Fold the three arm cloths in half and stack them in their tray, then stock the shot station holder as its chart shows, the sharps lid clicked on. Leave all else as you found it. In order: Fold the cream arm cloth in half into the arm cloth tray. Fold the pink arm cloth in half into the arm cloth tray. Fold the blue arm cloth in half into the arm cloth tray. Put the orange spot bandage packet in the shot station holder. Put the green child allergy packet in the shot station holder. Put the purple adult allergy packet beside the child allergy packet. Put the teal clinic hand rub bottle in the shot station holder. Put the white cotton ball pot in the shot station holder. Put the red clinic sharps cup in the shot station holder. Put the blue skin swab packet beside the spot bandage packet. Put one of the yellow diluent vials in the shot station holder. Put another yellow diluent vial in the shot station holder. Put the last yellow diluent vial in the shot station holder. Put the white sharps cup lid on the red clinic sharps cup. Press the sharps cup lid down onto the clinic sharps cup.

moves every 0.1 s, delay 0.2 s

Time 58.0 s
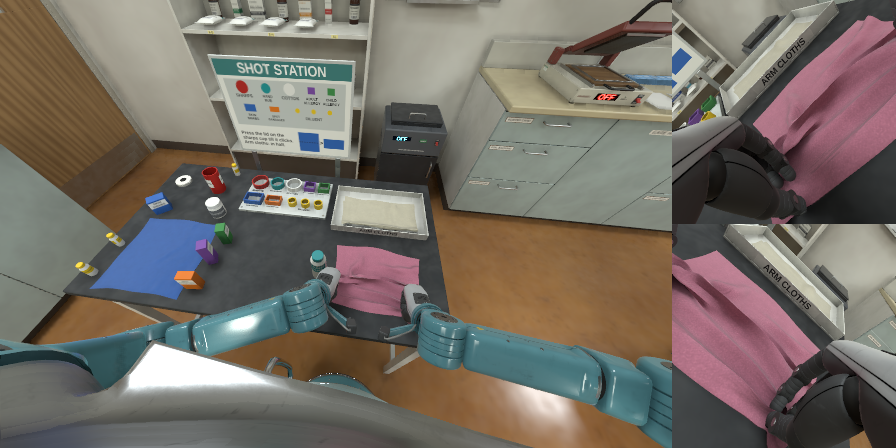C551 R545649299501600500521500598000t517543621i520556622m503546623e607587250 L496648309500600499477499403017t515462626i521432625m504428625e419607267

Lt503469487i500519495m501512497
Rm500489495 Lt505464481i499523492m500514496
Ri498487495 Lt504467482i499520492m500511497
Rt501525487i498486494 Li499521491
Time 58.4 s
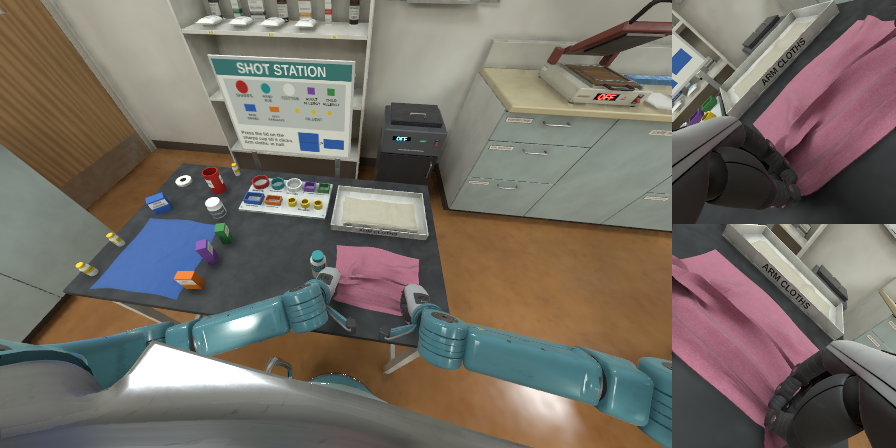C551 R545649299501600500522500598000t518543621i522556623m505546624e608587250 L496648309500600500477500403001t516451624i521438625m504433624e419607267

R499503500
Rt502526487i499486494 Li500522491
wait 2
Ri499485493
Lm500504498
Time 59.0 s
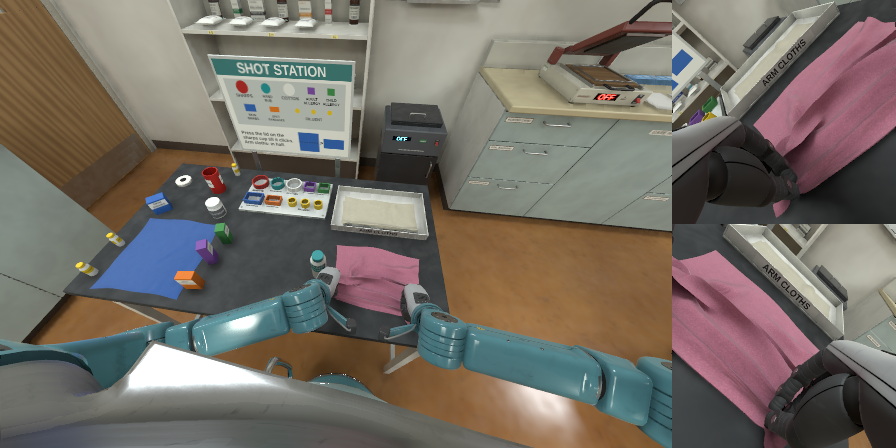C551 R545648299501600500522500598000t518543622i521556623m504545624e607587250 L496648309501600500477500403000t516449623i521437625m504441623e419607267

Rt502526486
R500502500 L499502500
R499500500 L499501500
R499497500 L500499501
R499494500 L500495501
R500490500 L500491501500499501500
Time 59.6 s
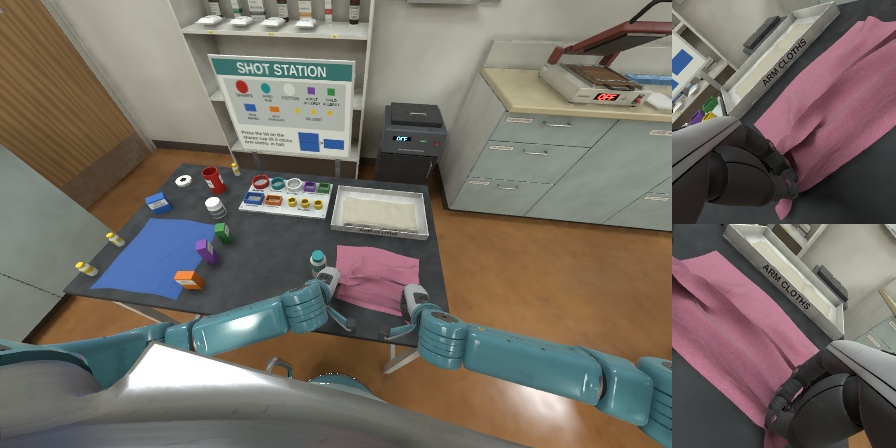C551 R545648299501600500521500598000t518543622i521556623m504545624e608587250 L496648309500600500477500403000t516448623i521437625m504441623e419607267

R500487500500500501500 L500489500
R501486500 L500487500
R501485500 L500486500
R501485500 L501485500
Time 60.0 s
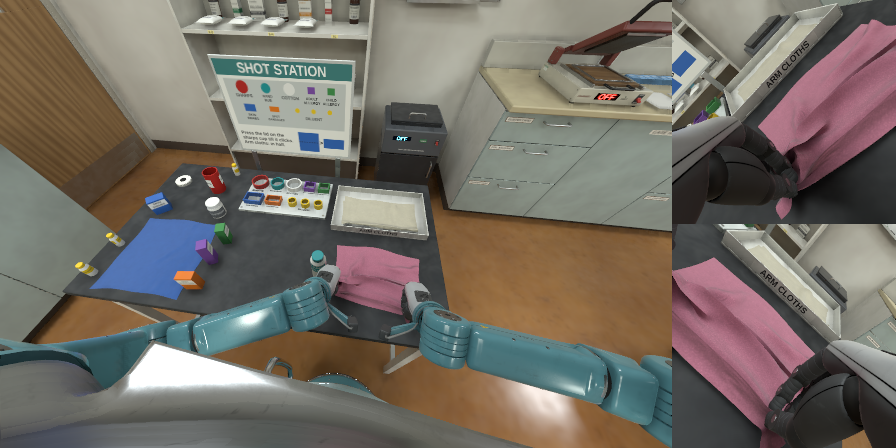C551 R544644298500600500521500598000t518544622i521556623m504545624e608586250 L496644309500600500478500402000t515446622i521437625m504440623e420607267

R501485500 L502485500
R501485500 L502485500
R501485500e503494505 L501485500
R501485500e503493505 L501485500
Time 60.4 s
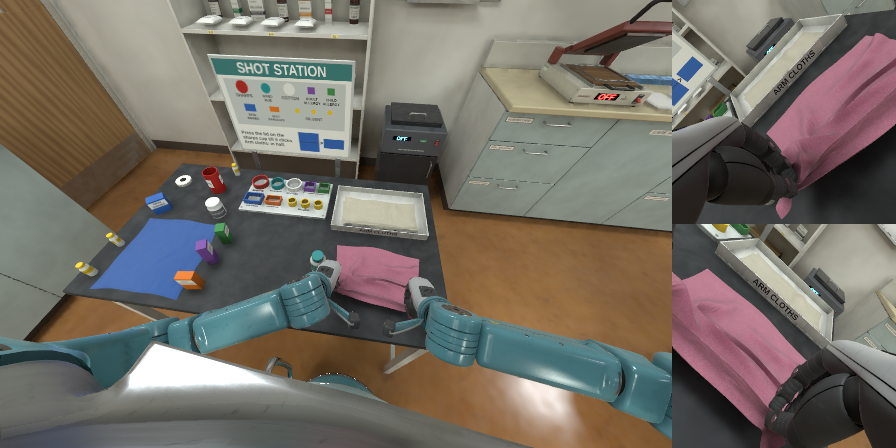C551 R545638298500600500522500598000t518544622i521556623m504545624e609584250 L497638309500600500478500402000t515446622i521437625m504440623e422607269

R501485500e502494504 L501485500
R501486500e502496503 L501486500
R501489499e501497503 L501488499
R501491500e501497502 L501491500
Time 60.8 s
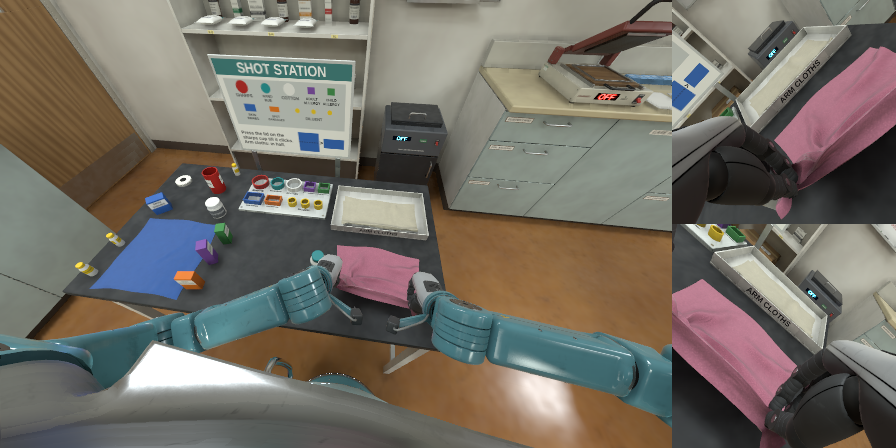C551 R545632298500600500521500598000t518544622i521556623m504545624e611582252 L497632309500600500478500402000t515446622i521437625m504440623e424607271

R500492500e501497502 L501493500
R500495500 L501495500
R500497500
hold
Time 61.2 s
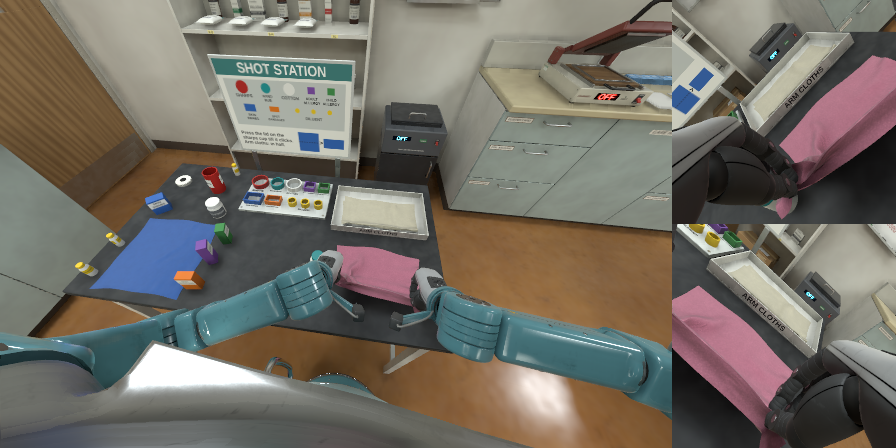C551 R546627298500600500521501598000t518544622i521556623m504545624e611581253 L498628309500600500478500402000t515446622i521437625m504440623e425607272

R500500500
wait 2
R500499501 L500498501
R500497502501500500500 L500496502
R501494503502500500500 L500494503501500500500
